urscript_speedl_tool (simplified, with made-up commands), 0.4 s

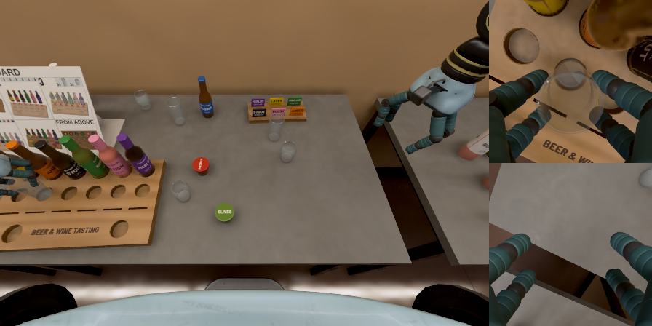R 331 344 300, -10 99 -5, -49 -1 87, 66, tips 18 -41 131, 19 41 131, -19 41 131, -19 -41 131. L -627 535 278, -9 99 14, 84 0 54, 34, tips 19 25 131, 19 -25 131, -19 -25 131, -19 25 131. Base. Head 0 57. Camera 1469, 0 84 54, 100 0 0

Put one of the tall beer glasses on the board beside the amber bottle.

right: speedl(in_tool([0.000, 0.000, 0.000, 0.00, 0.00, 0.00]), a=5)
right: rq_move(105)
right: set_thumb([0.000, 0.000, 0.000])
right: set_index([0.000, 0.000, 0.000])
right: set_middle([0.000, 0.000, 0.000])
right: set_ring([0.000, 0.000, 0.000])
left: speedl(in_tool([0.006, 0.004, -0.065, -0.01, 0.00, 0.04]), a=5)
left: rq_move(121)
left: set_thumb([0.000, 0.049, 0.002])
left: set_index([0.000, -0.055, 0.003])
left: set_middle([0.000, -0.057, 0.003])
left: set_ring([0.000, 0.057, 0.003])
set_base([0.000, 0.000, 0.000])
set_head([0.00, 0.00])
